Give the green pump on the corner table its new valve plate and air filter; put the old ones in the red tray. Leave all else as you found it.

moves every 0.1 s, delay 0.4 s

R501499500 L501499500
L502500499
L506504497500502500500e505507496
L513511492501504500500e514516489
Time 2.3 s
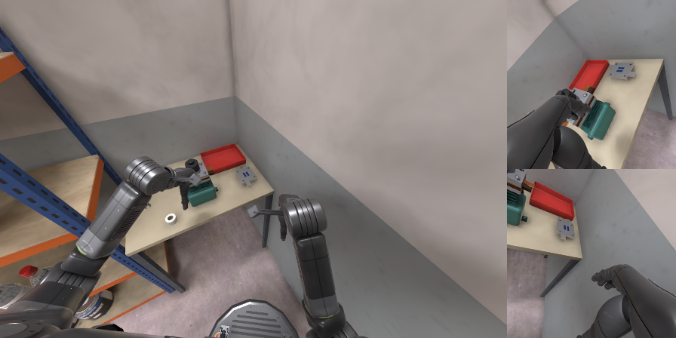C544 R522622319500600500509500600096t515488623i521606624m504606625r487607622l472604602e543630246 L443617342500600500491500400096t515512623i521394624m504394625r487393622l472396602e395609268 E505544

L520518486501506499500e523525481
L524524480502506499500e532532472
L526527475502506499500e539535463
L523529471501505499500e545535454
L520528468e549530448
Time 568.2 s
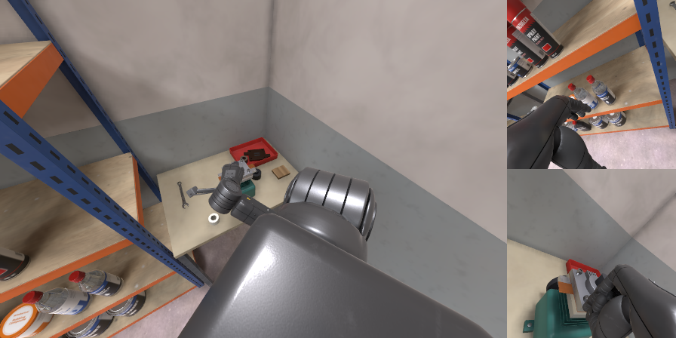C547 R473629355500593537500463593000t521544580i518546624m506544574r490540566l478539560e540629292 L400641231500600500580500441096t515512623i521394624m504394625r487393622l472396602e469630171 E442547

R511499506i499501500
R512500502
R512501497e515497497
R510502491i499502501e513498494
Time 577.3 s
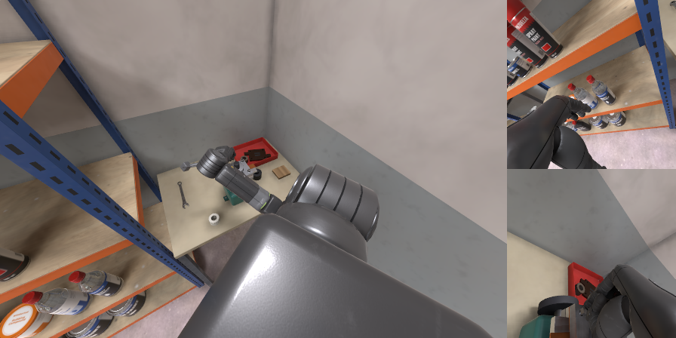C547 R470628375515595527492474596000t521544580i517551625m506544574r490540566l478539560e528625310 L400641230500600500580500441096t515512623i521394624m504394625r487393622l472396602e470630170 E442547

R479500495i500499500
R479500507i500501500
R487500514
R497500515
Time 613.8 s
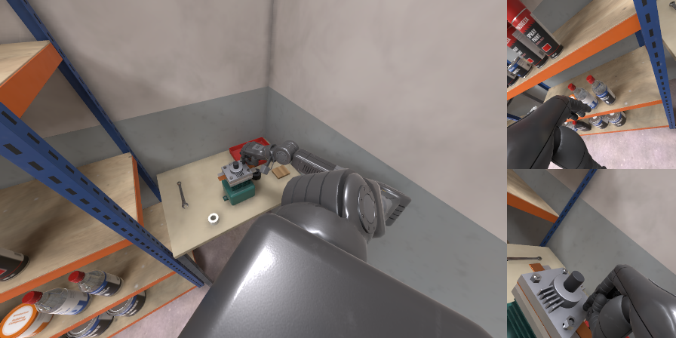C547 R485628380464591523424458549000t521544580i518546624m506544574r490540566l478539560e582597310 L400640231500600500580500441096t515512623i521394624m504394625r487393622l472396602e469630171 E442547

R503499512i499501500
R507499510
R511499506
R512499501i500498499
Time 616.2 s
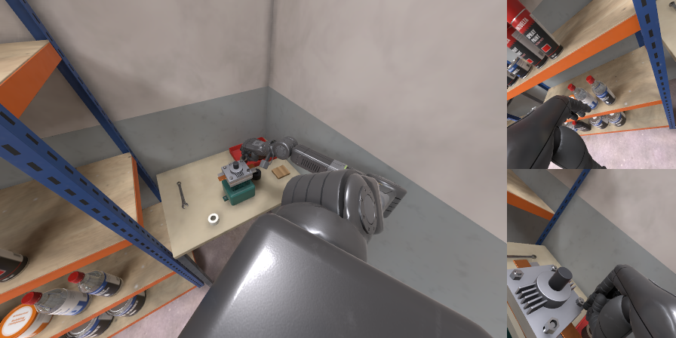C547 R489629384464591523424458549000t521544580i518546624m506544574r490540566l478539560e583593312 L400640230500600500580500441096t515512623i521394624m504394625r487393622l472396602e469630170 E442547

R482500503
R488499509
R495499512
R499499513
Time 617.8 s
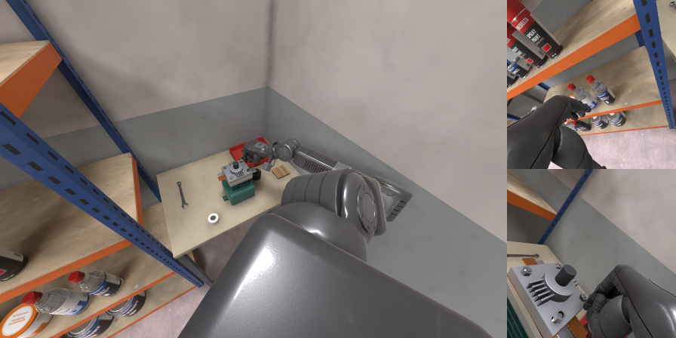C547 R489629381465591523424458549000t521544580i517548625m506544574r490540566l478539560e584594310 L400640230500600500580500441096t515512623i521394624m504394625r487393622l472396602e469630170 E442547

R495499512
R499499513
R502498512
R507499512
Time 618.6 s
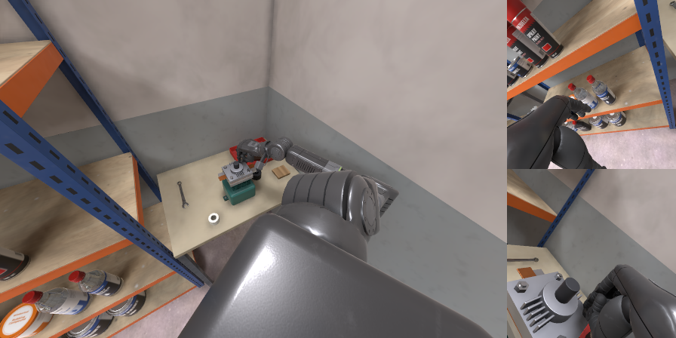C547 R484628386465591523424458549000t521544580i517551626m506544574r490540566l478539560e581595315 L400640231500600500580500441096t515512623i521394624m504394625r487393622l472396602e469630170 E442547

R505499486i500495498
R494499482i500499500
R484499485i500501500
R480499493
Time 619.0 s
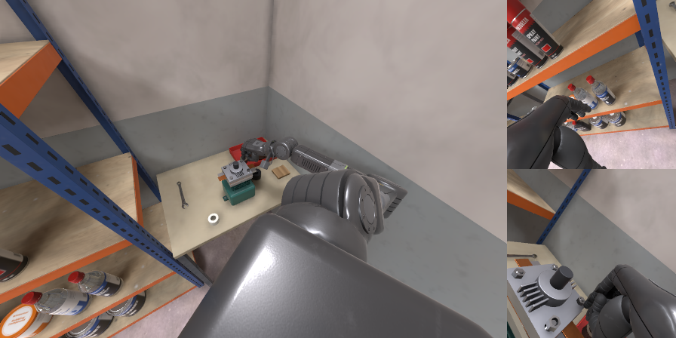C547 R489629384465591523424458549000t521544580i517548625m506544574r490540566l478539560e584593312 L400640230500600500580500441096t515512623i521394624m504394625r487393622l472396602e469630170 E442547

R482500503
R489500509
R495499513
R499499513
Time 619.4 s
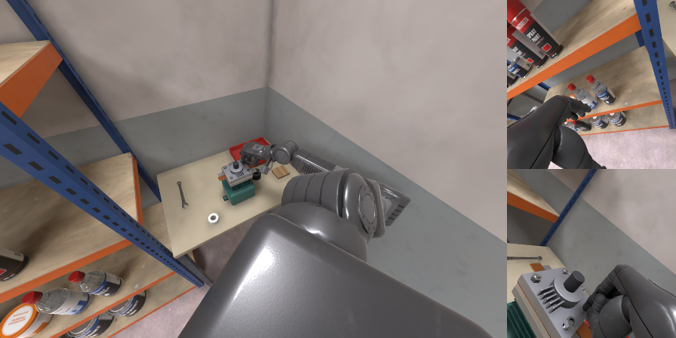C547 R486629379465591523424458549000t521544580i518545624m506544574r490540566l478539560e582597310 L400640230500600500580500441096t515512623i521394624m504394625r487393622l472396602e469630170 E442547

R502498513
R508499512
R513501508i499503501
R514503501
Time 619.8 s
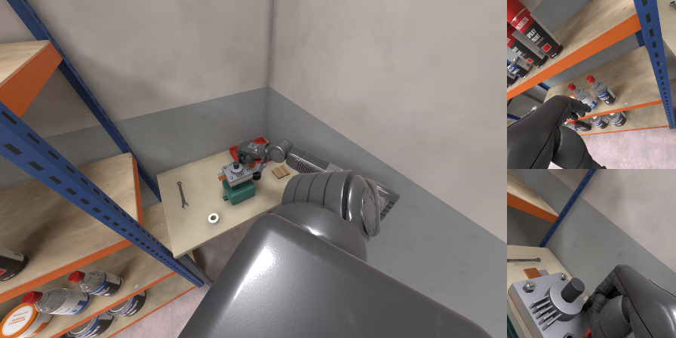C547 R483629383465591522424458549000t521544580i518545623m506544574r490540566l478539560e580597314 L400640231500600500580500441096t515512623i521394624m504394625r487393622l472396602e469630170 E442547

R511503499i499503501
R505502501i500501500
R500500503i500501500
R498499503i500499500e501495503
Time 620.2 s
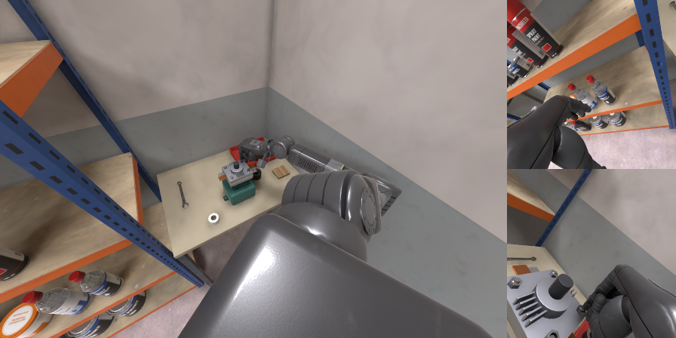C547 R487628386464591523424458549000t521544580i517549625m506544574r490540566l478539560e582594314 L400640230500600500580500441096t515512623i521394624m504394625r487393622l472396602e469630170 E442547

Ri500502501
Ri500501501
hold
hold
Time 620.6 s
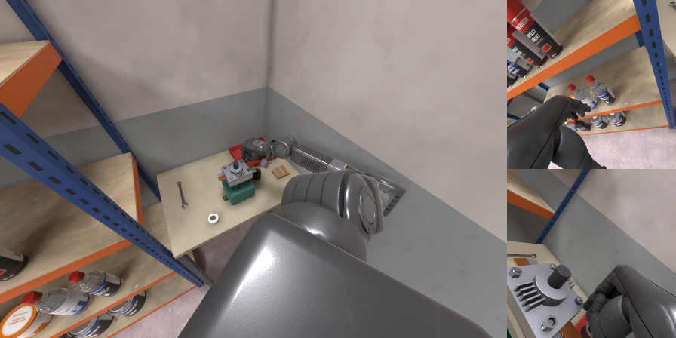C547 R488629387465591523424458549000t521544580i517547624m506544574r490540566l478539560e583593315 L400640230500600500580500441096t515512623i521394624m504394625r487393622l472396602e469630170 E442547

hold
R498499499i500499500
hold
Ri499500500
hold
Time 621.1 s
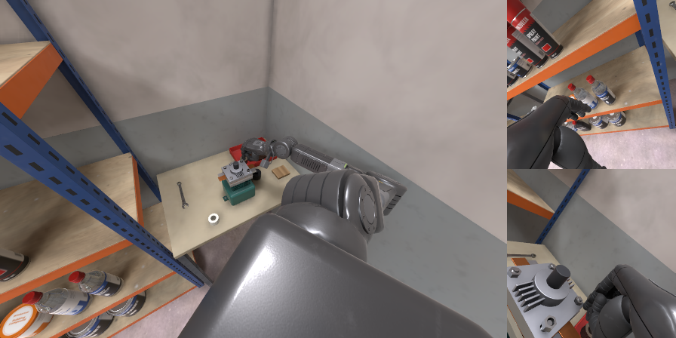C547 R488629387465591523424458549000t521544580i518548624m506544574r490540566l478539560e583592315 L400641230500600500580500441096t515512623i521394624m504394625r487393622l472396602e469630170 E442547

Ri500501500
hold
R499499498
R503499493i500502501
R506499486i500502501
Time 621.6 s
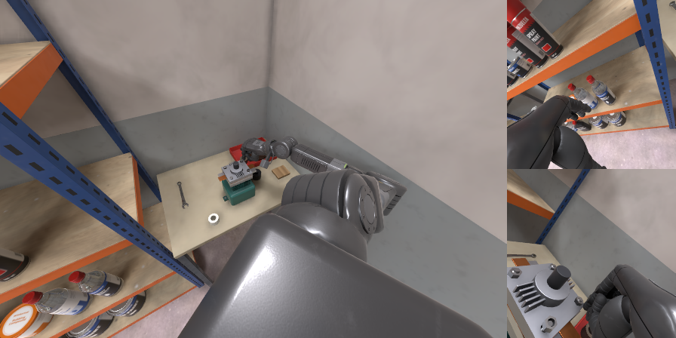C547 R488629387465591523424458549000t521544580i517547624m506544574r490540566l478539560e583593315 L400641230500600500580500441096t515512623i521394624m504394625r487393622l472396602e469630170 E442547

R500499480
R490499479
R482499488
R480500498
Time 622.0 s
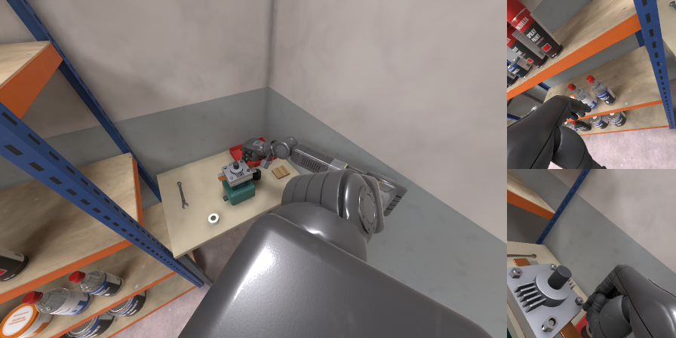C547 R489629385465591523424458549000t521544580i518546624m506544574r490540566l478539560e584593312 L400641230500600500580500441096t515512623i521394624m504394625r487393622l472396602e469630170 E442547

R485500507
R492500511
R497499513
R500499513
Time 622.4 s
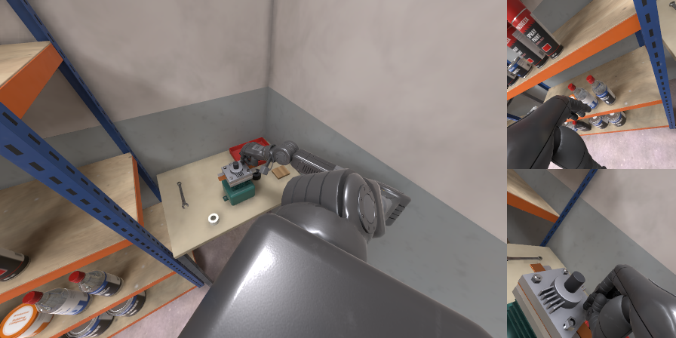C547 R486629379465591523424458549000t521544580i518548625m506544574r490540566l478539560e582597310 L400641231500600500580500441096t515512623i521394624m504394625r487393622l472396602e469630170 E442547

R504499512i499501500
R509499510
R512500503
R513500497i500498499
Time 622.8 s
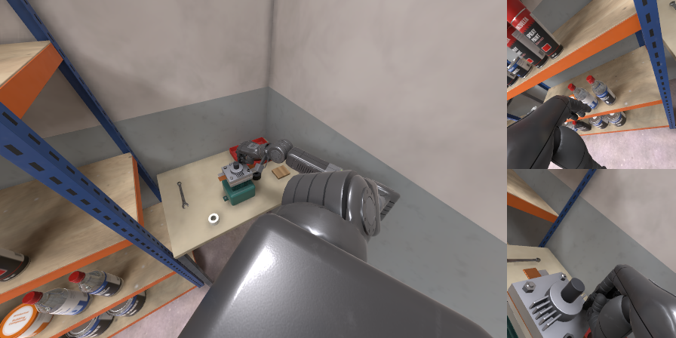C547 R483629383465591523424458549000t521544580i518547624m506544574r490540566l478539560e580596314 L400641230500600500580500441096t515512623i521394624m504394625r487393622l472396602e469630170 E442547

R513500492
R511500488
R501499483i500496499
R488499482i501496499
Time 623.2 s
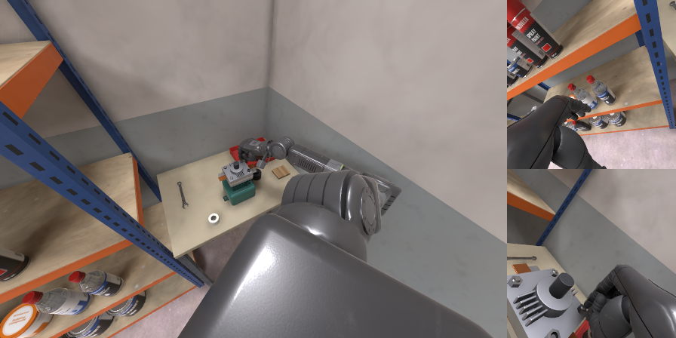C547 R487629386465591523424458549000t521544580i516552626m506544574r490540566l478539560e582593314 L400641230500600500580500441096t515512623i521394624m504394625r487393622l472396602e469630170 E442547

R481499489i500497499
R480499499i500501500
R485499507
R492500511i500501500
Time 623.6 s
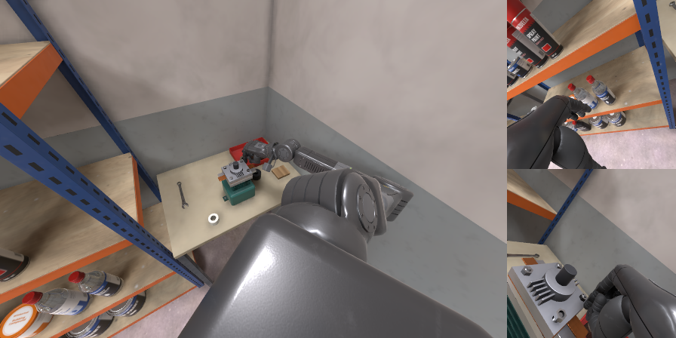C547 R489629381465591523424458549000t521544580i517548625m506544574r490540566l478539560e584595309 L400641230500600500580500441096t515512623i521394624m504394625r487393622l472396602e469630170 E442547

R498500512i500498500
R500499512i500499500
R504499512
R509499511i500499500
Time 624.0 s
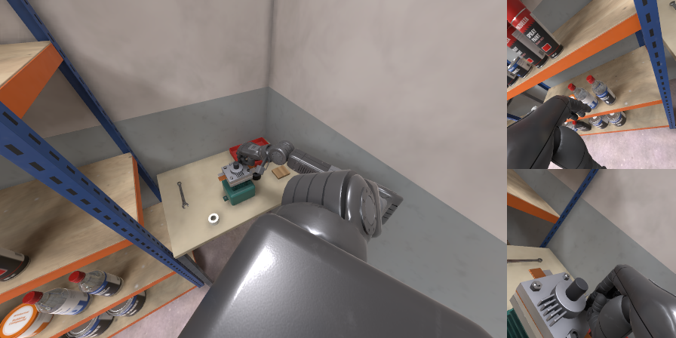C547 R483629381465591523424458549000t521544580i517548624m506544574r490540566l478539560e580597312 L400641230500600500580500441096t515512623i521394624m504394625r487393622l472396602e469630170 E442547

R513501504i500498500
R513501499i500498499
R508500499i501497499
R502499502i500497499
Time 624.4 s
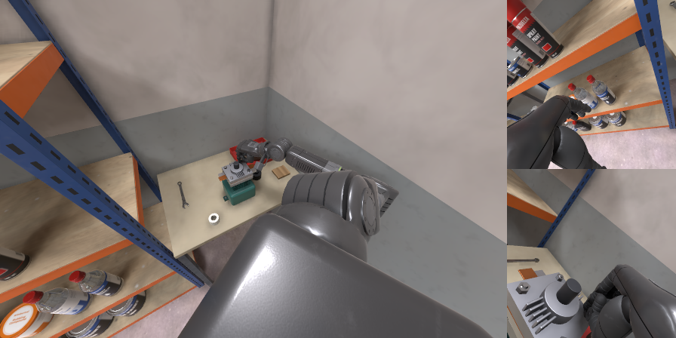C547 R484629386465591523424458549000t521544580i517550625m506544574r490540566l478539560e581595316 L400641231500600500580500441096t515512623i521394624m504394625r487393622l472396602e469630170 E442547

Ri501496499
Ri500499500
hold
Ri500501500
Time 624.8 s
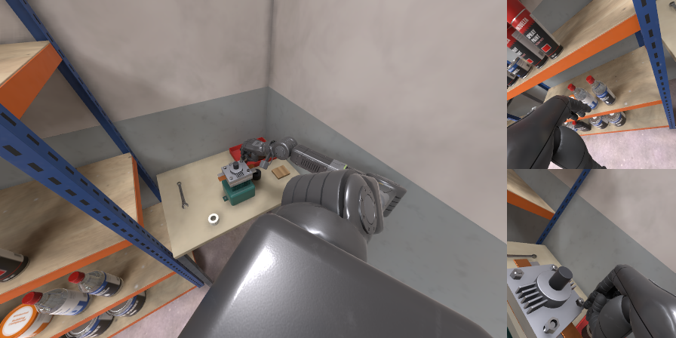C547 R488629386465591523424458549000t521544580i517548625m506544574r490540566l478539560e582593314 L400640230500600500580500441096t515512623i521394624m504394625r487393622l472396602e469630170 E442547

hold
R502499496
R507499489
R504499483
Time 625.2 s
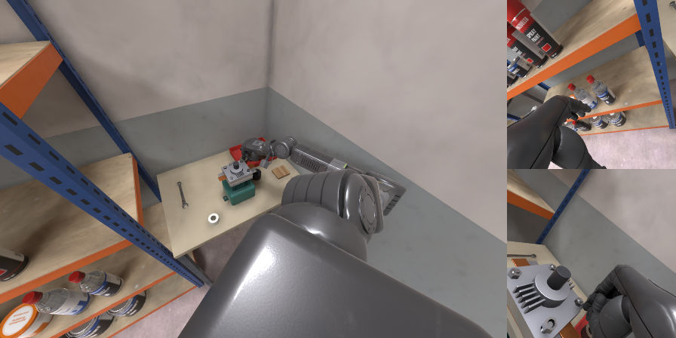C547 R488629387465591523424458549000t521544580i517547624m506544574r490540566l478539560e583593315 L400641230500600500580500441096t515512623i521394624m504394625r487393622l472396602e469630170 E442547

R495500479
R484499483
R479500493
R482500503
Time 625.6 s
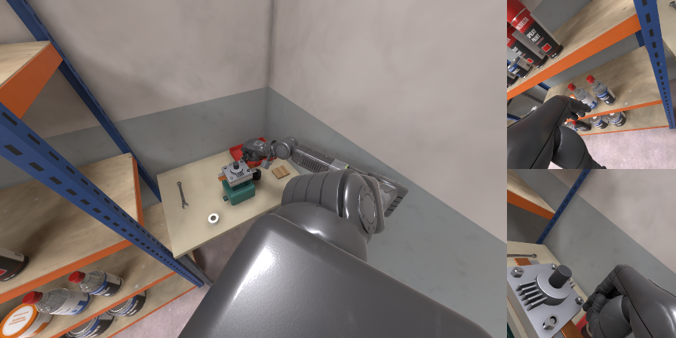C547 R490629384465591523424458549000t521544580i518545624m506544574r490540566l478539560e584593311 L400641230500600500580500441096t515512623i521394624m504394625r487393622l472396602e469630170 E442547

R489500510
R495499512
R499499513
R502499512i499502501
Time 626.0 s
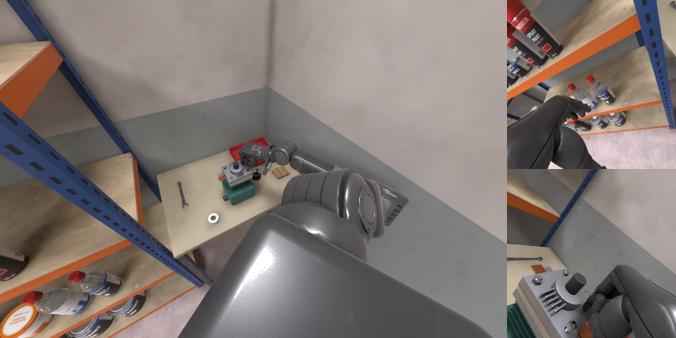C547 R484629380465591523424458549000t521544580i518545624m506544574r490540566l478539560e581598311 L400641231500600500580500441096t515512623i521394624m504394625r487393622l472396602e469630170 E442547

R507499511
R512501508i499502501
R513501501
R513501495500500500500
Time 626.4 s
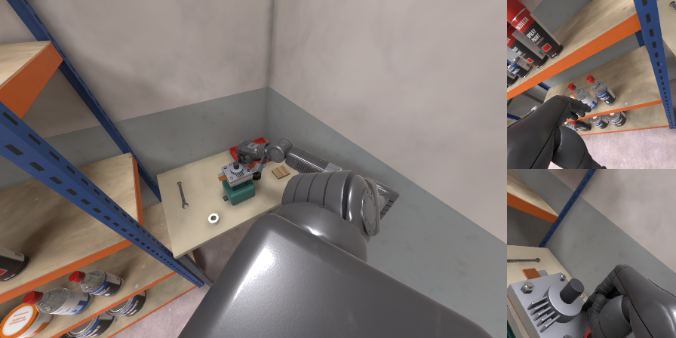C547 R483629384464591523424458549000t521544580i518545624m506544574r490540566l478539560e580596315 L400641231500600500580500441096t515512623i521394624m504394625r487393622l472396602e469630170 E442547

R512500490i500497499
R506499485i500498499
R494498482
R484499485
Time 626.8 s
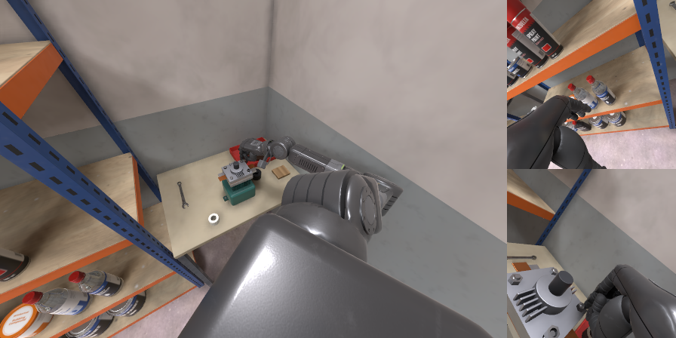C547 R488629385465591523424458549000t521544580i517550625m506544574r490540566l478539560e583593313 L400641230500600500580500441096t515512623i521394624m504394625r487393622l472396602e469630170 E442547

R479500493
R482500503
R489499509
R495499512
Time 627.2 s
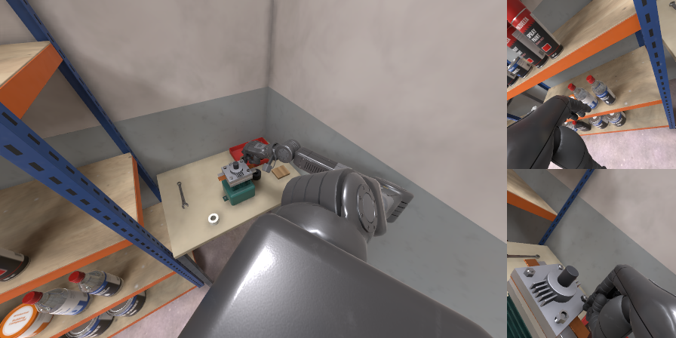C547 R487629380464591523424458549000t521544580i518545624m506544574r490540566l478539560e583595309 L400641230500600500580500441096t515512623i521394624m504394625r487393622l472396602e469630170 E442547

R499499513
R502499513i500502501
R507499512i500502501
R512502508i500503501
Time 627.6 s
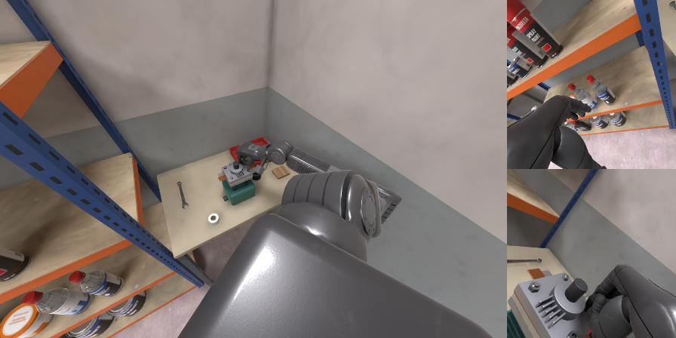C547 R483629381465591523424458549000t521544580i518545624m506544574r490540566l478539560e580597313 L400641230500600500580500441096t515512623i521394624m504394625r487393622l472396602e469630170 E442547

R513502501
R511501498i500499500
R505500500
R500499502i500498499
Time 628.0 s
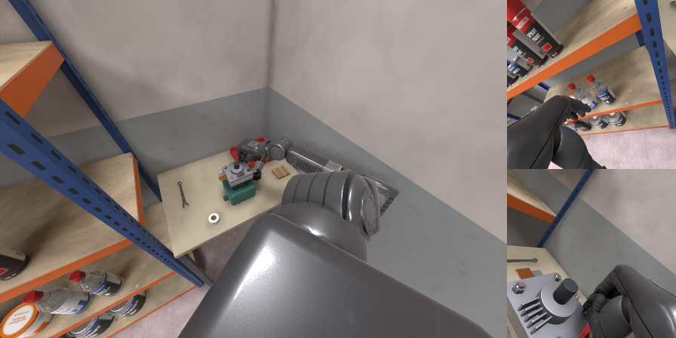C547 R484628386464590523424457549000t521544580i517549625m506544574r490540566l478539560e581594315 L400641231500600500580500441096t515512623i521394624m504394625r487393622l472396602e469630170 E442547

R498499503
hold
hold
hold
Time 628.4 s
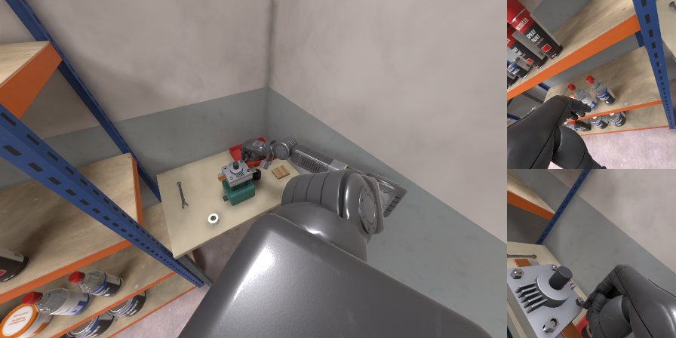C547 R488629386464591523424458549000t521544580i517549625m506544574r490540566l478539560e582593314 L400641230500600500580500441096t515512623i521394624m504394625r487393622l472396602e469630170 E442547

R504499492
R507499485
R501499479
R490499480
